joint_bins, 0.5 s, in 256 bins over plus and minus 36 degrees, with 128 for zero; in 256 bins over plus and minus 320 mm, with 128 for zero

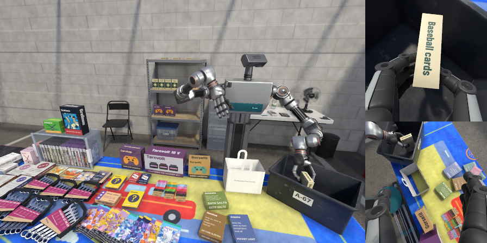R joints 87 43 -58 80 -79 88 -120, 627 -188 1251, 22 55 -81, 93 -37 0, 126, tips 0 -76 145, 23 74 147, 0 74 147, -23 74 147. L joints 26 42 -33 102 -154 66 -55, 630 287 848, 64 0 -77, 0 -100 0, 23, tips 0 21 145, 23 -19 146, 0 -20 147, -23 -20 147. Torso joints 746. Base. Camera 1578 -275 1525, -92 -16 -35, -17 98 1

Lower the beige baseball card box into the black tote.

128 128 128 128 128 128 128 255 128 128 128 128 128 128 128 128 128 128 128 128 127 127 127 124 126 123 128 16 128 128 128 128 128 128 128 128 128 128 128 128 128 128 128 128
